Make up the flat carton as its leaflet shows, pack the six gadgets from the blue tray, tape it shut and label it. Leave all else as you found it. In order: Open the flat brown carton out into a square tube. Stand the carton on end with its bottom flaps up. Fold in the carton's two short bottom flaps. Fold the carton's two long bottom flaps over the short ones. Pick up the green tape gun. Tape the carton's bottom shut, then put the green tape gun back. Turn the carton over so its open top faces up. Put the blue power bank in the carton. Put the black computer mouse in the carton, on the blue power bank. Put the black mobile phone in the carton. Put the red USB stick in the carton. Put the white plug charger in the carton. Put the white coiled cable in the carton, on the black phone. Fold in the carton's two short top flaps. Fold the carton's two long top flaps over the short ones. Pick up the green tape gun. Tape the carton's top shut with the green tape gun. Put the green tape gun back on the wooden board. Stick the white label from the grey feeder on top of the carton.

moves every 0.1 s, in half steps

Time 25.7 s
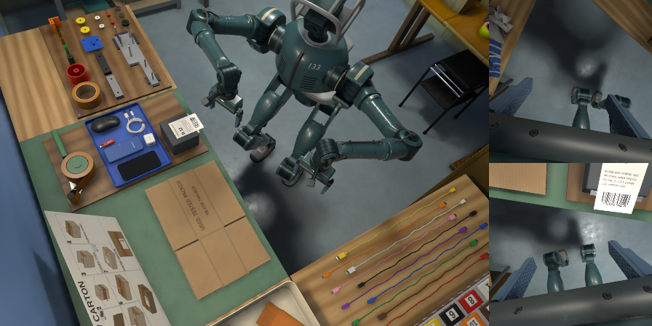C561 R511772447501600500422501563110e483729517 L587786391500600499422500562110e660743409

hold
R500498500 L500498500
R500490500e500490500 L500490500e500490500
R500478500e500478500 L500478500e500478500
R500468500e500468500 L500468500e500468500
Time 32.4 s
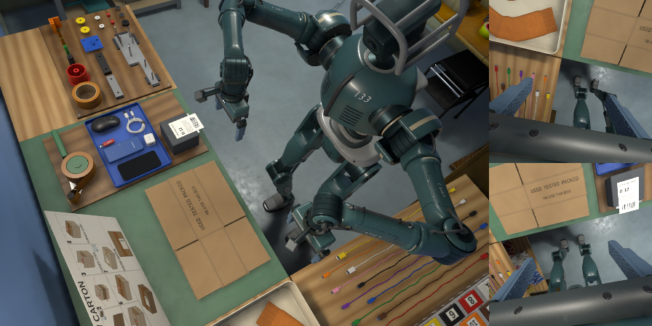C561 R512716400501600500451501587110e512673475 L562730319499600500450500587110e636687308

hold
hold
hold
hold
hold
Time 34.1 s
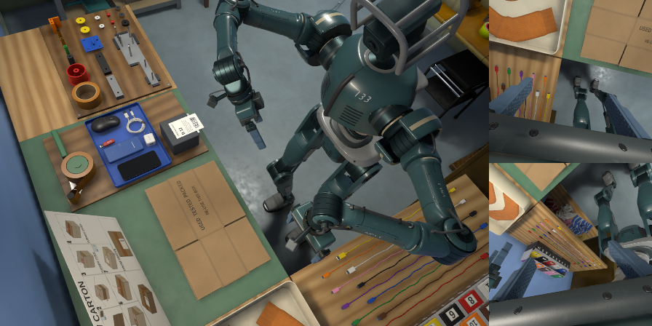C561 R536710389553579471504532595110e509681479 L562729320499600499450500587110e636687308

R555436472503544426500e491530516
R545422473507544420500e491532516
R533410474513542413500e492532518
R516402476520542404500e493532520
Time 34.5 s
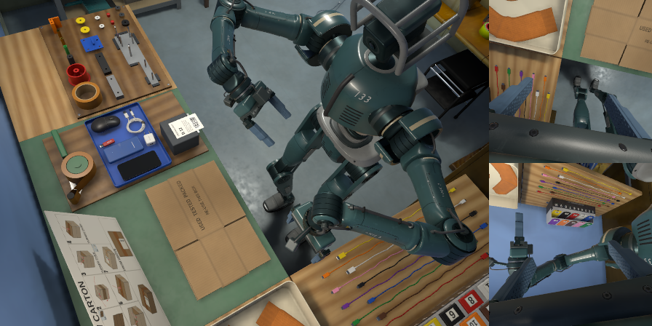C561 R546693383577541452549510587110e507687483 L562729320499600499450500587110e636687308

R496396478527540399500e494534524
R474394482531534393500e495538526
R451398485535528387500e496538523
R428408488539524381500e498536527
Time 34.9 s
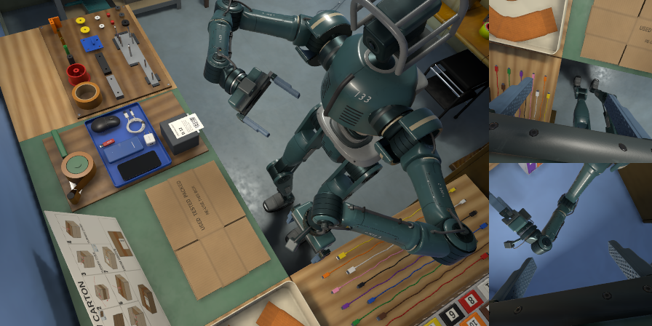C561 R541671379575490435552448568110e506694488 L562729319499600499450500587110e636687308

R411422492541518376500e499538530
R395440496540510372500e501536530 Le500500500
R385462496539504370500
R377488493541500370500
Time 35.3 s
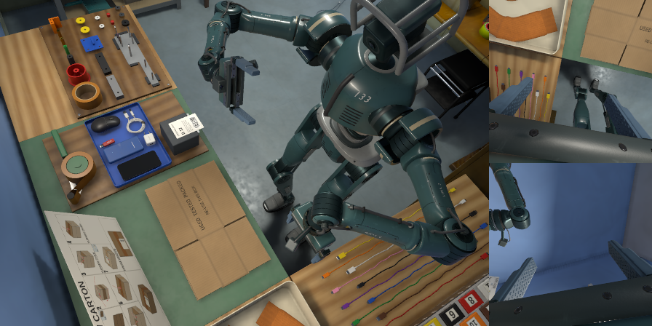C561 R518658378541455421484411543110e506702495 L562730320499600499450500587110e636687308

R380518481543500371500
R395550464546504383500
R421576447551510402500
R449590441556514424500
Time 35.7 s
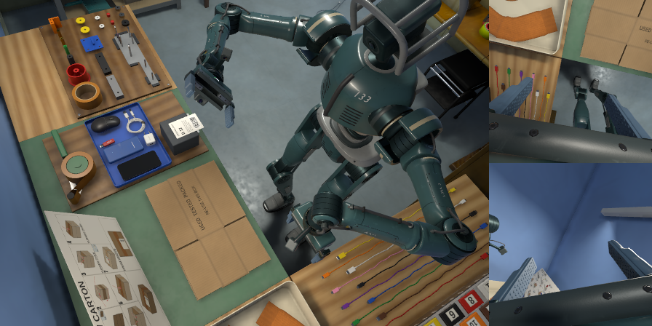C561 R496667372501466406418446519110e507704496 L562729320499600499450500587110e636687308

R470600447558514440500e497470475 Le500500500
R484604459557514449500e499468475
R494610474560514455500e499470470
R498610490560516457500e500470474
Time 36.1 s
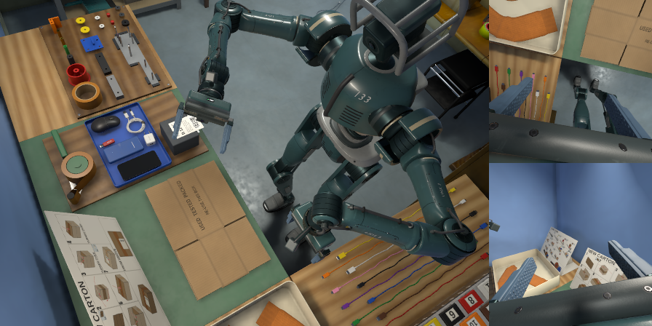C561 R492689362486511402403478512110e506697490 L562729319499600499450500587110e636687308

R503610507559518459500e501472476
R503612525557522458500e502480482
R500614539556524456500e501488480
R495616552553528455500
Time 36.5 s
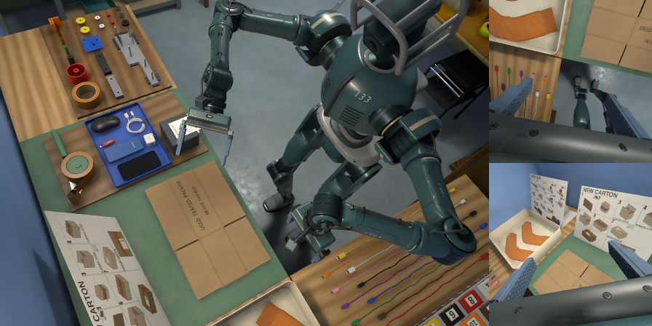C561 R492714366484555418403504523110e506693486 L562729319499600499450500587110e636687308

R494616561551534454500
R494614567547538456500
R496606572543540457500
R501594573541538462500e498528494
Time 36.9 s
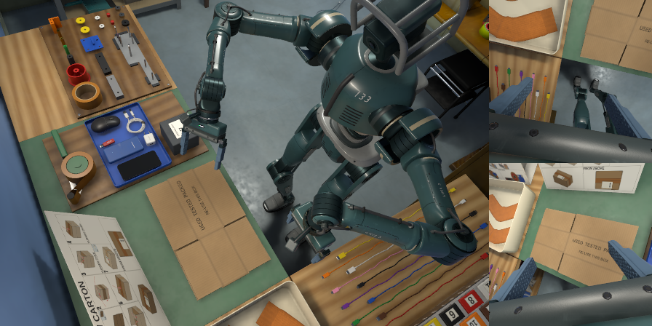C561 R492738380490584447418524552110e506695485 L562729319499600499450500587110e636687308

R504582569539536467500e499528496
R508568564536532471500e499526498
R508556557531528475500
R510546548527524481500
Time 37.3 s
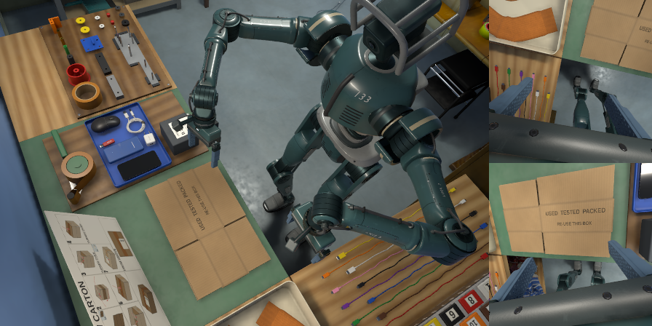C561 R493754394502596472440524576110e506701484 L562729319499600499450500587110e636687308

R509536539522518485500
R508526531517514489500
R505516524512510493500
R503508514
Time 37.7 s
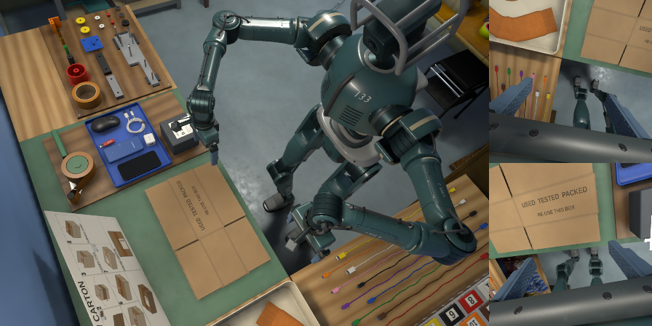C561 R495760401508598484451518585110e506703484 L562729319499600499450500587110e636687308

R501504504502502499500
hold
hold
hold
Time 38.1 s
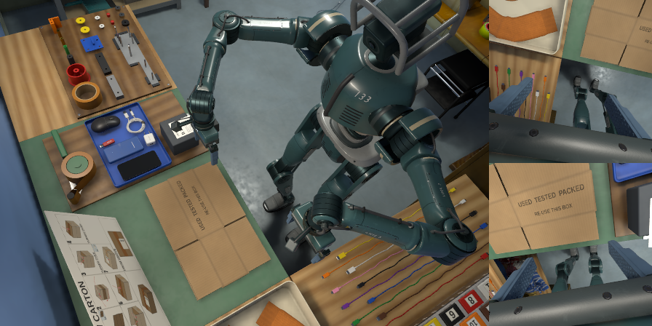C561 R495761402508599485452517586110e506703484 L562729319499600499450500587110e636687308

R489526494 L479540495500524500460
R480554488 L457578494500550500500
R475570486 L445596492500560500500
R475568486 L447594491500560500500
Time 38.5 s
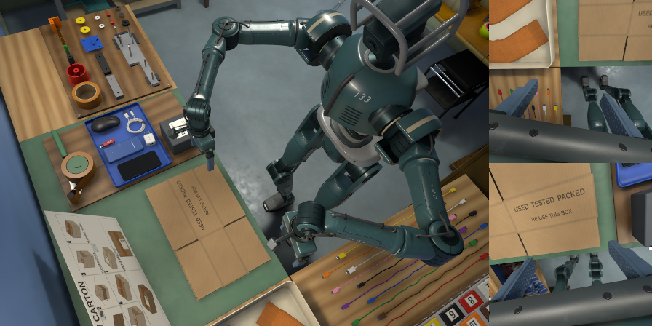C561 R492770400508598485452517586110e506708481 L554743318500600500478500597090e630691308

R478566487 L449594490501560502500e452528504
R475566486500500500500 L449594490501560502500
R475566486 L449594490500560500500
R475566486 L447594491500560500500
